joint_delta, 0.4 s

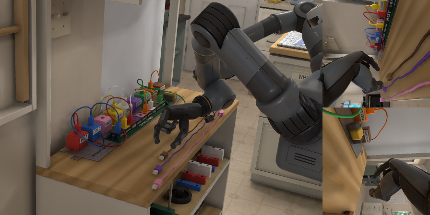R joints 124 72 -121 117 -133 84 -118, 567 -303 70, 16 -76 -63, 97 0 24, 18, tips 17 22 123, 26 70 125, 6 44 75, -13 40 67. L joints 134 54 -126 128 -103 104 -86, 411 254 49, -13 75 -64, -90 -36 -24, 18, tips 17 -23 123, 26 -70 125, 6 -44 75, -13 -40 66. Torso joints 454. Base. Camera -200 1351 607, 47 -81 -34, -85 -53 8

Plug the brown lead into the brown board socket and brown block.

R518574467649462561555499t500500500i500500500m500500500r500500500 L500500500500499499500499t500499500i500500499m500500500r500500500 B500500500
